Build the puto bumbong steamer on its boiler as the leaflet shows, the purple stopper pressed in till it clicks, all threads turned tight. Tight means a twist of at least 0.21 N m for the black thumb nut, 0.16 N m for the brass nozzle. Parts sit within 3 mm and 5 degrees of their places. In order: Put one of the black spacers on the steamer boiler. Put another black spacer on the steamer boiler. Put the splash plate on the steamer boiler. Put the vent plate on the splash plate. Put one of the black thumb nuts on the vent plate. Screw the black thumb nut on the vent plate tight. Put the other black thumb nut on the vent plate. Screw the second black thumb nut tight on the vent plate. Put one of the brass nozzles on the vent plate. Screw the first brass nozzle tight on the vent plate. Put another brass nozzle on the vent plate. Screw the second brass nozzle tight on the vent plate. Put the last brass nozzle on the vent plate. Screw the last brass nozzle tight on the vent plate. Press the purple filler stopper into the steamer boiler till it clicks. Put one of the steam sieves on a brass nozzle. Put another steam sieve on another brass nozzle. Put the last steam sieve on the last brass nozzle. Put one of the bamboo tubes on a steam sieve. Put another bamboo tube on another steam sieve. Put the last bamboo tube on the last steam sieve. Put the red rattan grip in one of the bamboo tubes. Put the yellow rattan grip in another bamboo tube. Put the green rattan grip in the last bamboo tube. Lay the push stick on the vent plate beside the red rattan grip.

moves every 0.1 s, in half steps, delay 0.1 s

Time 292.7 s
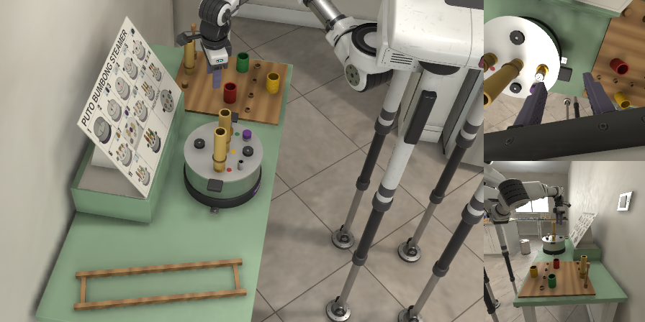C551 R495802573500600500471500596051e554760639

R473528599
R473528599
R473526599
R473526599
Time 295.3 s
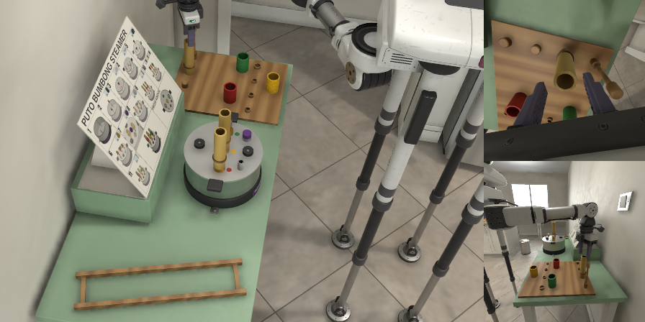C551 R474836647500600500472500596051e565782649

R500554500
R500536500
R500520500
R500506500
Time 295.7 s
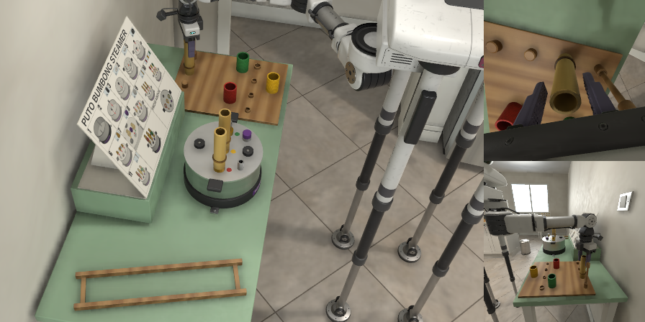C551 R474844647500600500472500596051e565787649

hold
R500500500500500500460
R500500500500500500460
R500500500500500500460
R500500500500500500460
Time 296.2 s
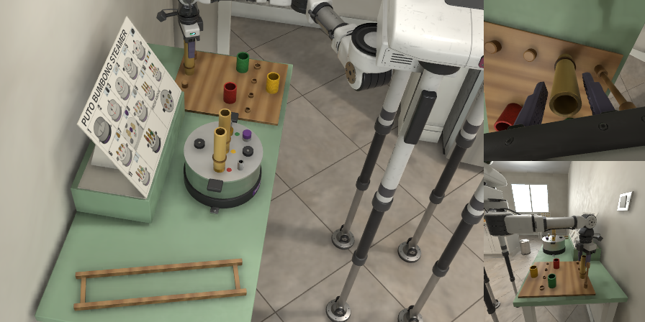C551 R474844647500600500472500596035e565787649

R500500500500500500490
R500500500500500500490
R500498500500500500490
hold
hold
R500500500
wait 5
R500474500
R501450497
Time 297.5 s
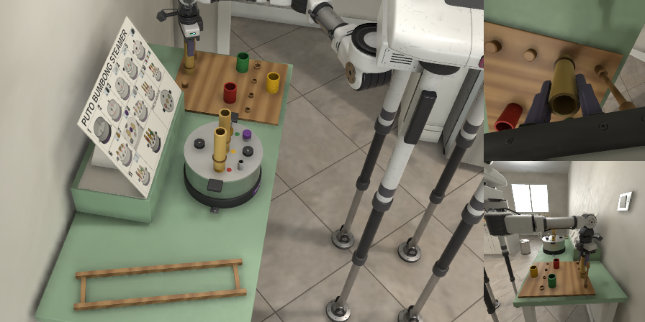C551 R474844647500600500472500596032e565786649

R508438483
R514442465500500500500
R522448439
R529456416
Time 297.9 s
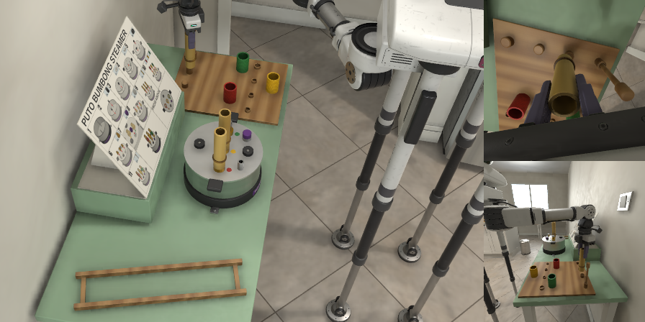C551 R476831642500600500472500596032e567779649

R534460407
R535462404
R535460404
R534460402e494486496
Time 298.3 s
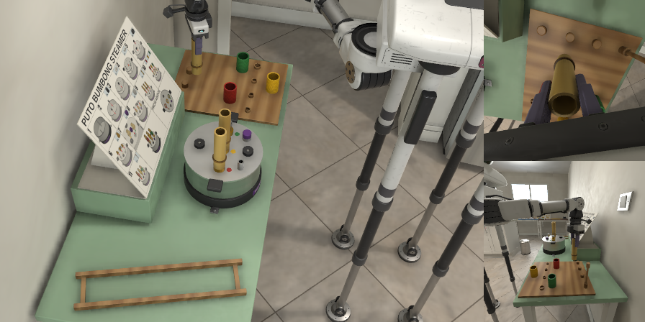C551 R483822622499600500472499596032e569774650

R534460402
R534462402
R535462404
R535460404
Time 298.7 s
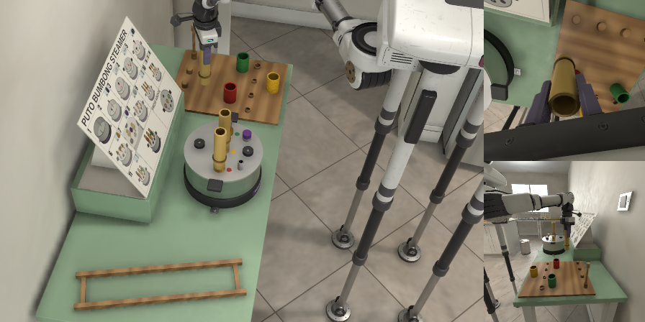C551 R491814601500600500472500596032e566770648

R535460404
R535460404
R535460404
R532460403
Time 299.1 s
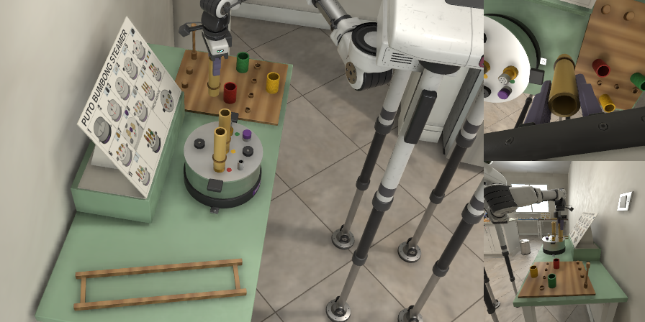C551 R498805580500600500472500596032e560763643

R533462405
R533464410
R527472421
R521484437
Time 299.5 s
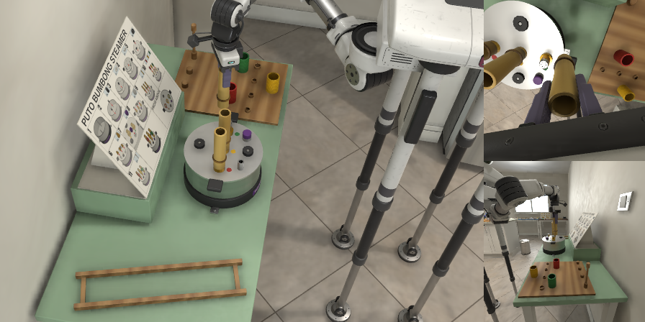C551 R505797560500600500471500596032e551755635

R514504460
R509516481
R502514495
hold
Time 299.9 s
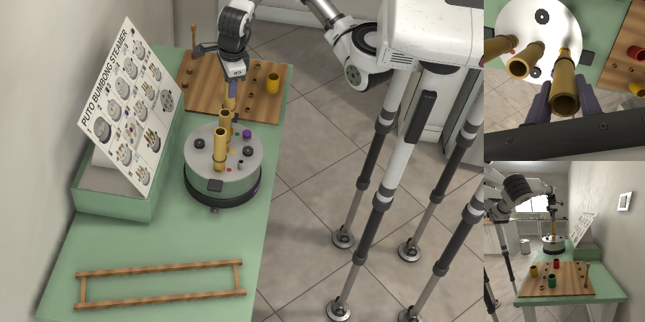C551 R508798552500600500471500596032e549754632

hold
R500500500
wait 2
R505508502499500507500
R509516505497500512500
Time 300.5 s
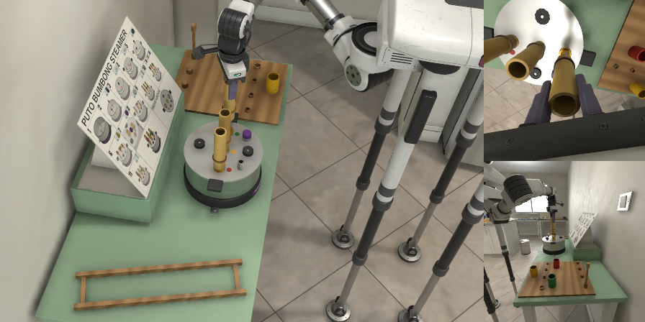C551 R508799553498600499471500596032e549754633

R511522506495500513500
R511524506496500511500
R508522503
R503520501
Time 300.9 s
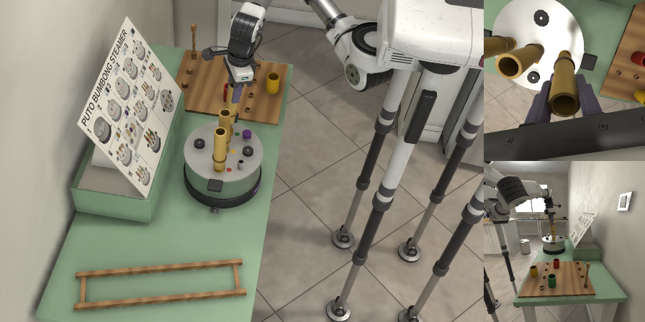C551 R510804554490599497472500596032e553757637

R500516500
R497512499
R497506499
R495504498
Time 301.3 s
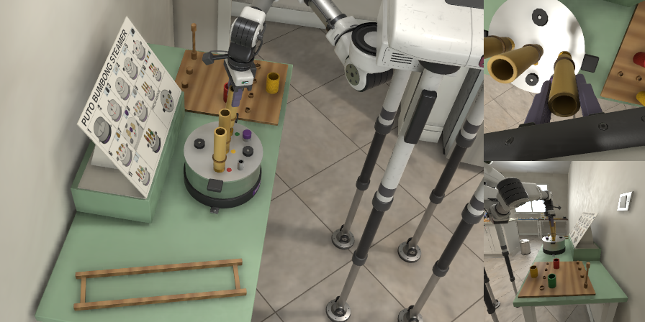C551 R510807554491600497472500596032e553758637

R495504498499500498500
R495506498500500496500
R495506498502500495500
R495504498502500495500
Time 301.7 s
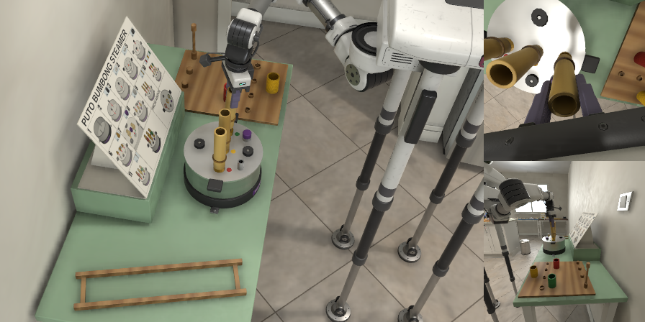C551 R509808553494600498472500596032e551758636

R497502499500500496500
R500502500
hold
hold
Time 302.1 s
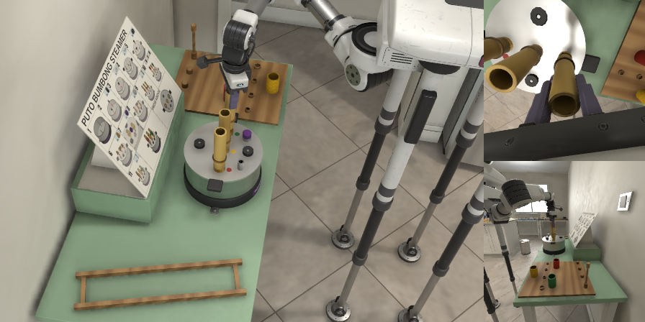C551 R509809553496600498472501596032e550759636

hold
R497510499501500497500
R496520500502500495500
R496520500502500495500e488512493
R496514500502500495519e489512494
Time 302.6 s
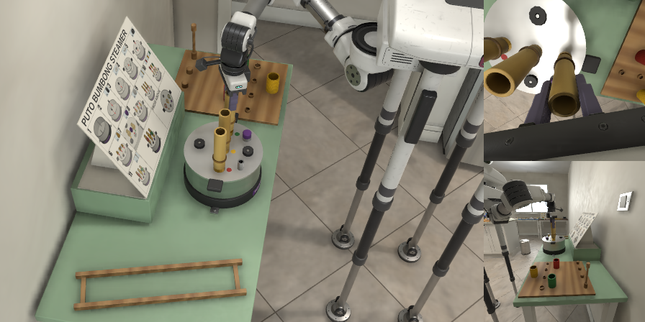C551 R508811553498600499472500596032e548760635

R497508499
hold
hold
hold
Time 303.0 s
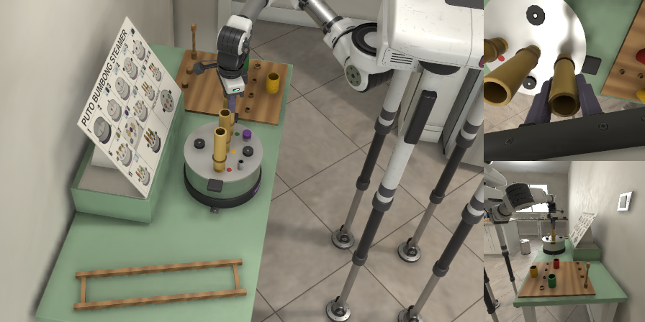C551 R508812553500600500472500596038e547761634

hold
hold
hold
R500476500
R500450500
